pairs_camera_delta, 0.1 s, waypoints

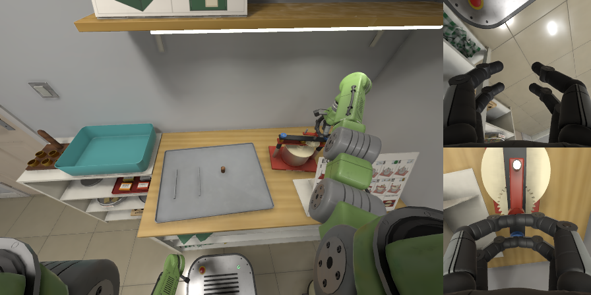R 489 -66 759, 0 63 77, 8 -77 63, 0, tips 18 -6 129, 18 4 129, -18 6 130, -18 -3 130. L -261 684 831, -23 70 67, -45 53 -71, 40, tips 18 28 147, 18 -28 147, -18 -28 147, -18 28 147. Base. Camera 1622, 0 -64 -77

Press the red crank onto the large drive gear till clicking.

R: position x=-1 y=+13 z=+12 rotation rx=-0.4 ry=+0.1 rz=+0.5 thumb thumb_x=+0 thumb_y=+23 thumb_z=-20 index index_x=+0 index_y=-33 index_z=-33 middle middle_x=+0 middle_y=-33 middle_z=-33 ring ring_x=+0 ring_y=+33 ring_z=-34 | L: position x=+0 y=-1 z=+1 rotation rx=-0.1 ry=-0.1 rz=+0.0 grip=-1 index index_x=+0 index_y=+0 index_z=+0 middle middle_x=+0 middle_y=+0 middle_z=+0 ring ring_x=+0 ring_y=+1 ring_z=+0 | base forward=+0 left=+0 turn_left=+0.0
